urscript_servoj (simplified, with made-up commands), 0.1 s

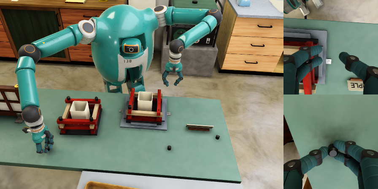R joints 58 86 -78 70 106 -63 -150, 411 -595 28, 1 1 -100, -80 60 0, 7, tips 0 -12 144, 12 13 146, -12 13 146. L joints 97 60 -87 122 -86 75 140, 362 132 148, 0 -1 -100, 51 86 -1, 29, tips 0 24 145, 12 -23 147, -12 -23 147. Torso joints 486. Base. Camera 1203 -495 945, -67 35 -65, 45 89 1
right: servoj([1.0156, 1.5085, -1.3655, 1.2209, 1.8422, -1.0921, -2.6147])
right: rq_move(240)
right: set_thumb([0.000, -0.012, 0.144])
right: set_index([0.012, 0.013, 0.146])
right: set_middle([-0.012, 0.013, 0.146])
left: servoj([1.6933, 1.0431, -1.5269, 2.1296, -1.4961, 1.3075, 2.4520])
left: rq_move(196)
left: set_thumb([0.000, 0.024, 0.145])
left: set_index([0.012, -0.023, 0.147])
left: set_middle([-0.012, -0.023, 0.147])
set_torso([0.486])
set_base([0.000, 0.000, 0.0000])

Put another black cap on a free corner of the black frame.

right: servoj([1.0600, 1.5681, -1.3341, 1.2674, 1.8387, -1.1709, -2.6003])
right: rq_move(255)
right: set_thumb([0.000, 0.002, 0.138])
right: set_index([0.012, 0.002, 0.141])
right: set_middle([-0.012, 0.001, 0.141])
left: servoj([1.6925, 1.0425, -1.5273, 2.1284, -1.4961, 1.3072, 2.4512])
left: rq_move(195)
set_base([0.000, 0.000, -0.0001])
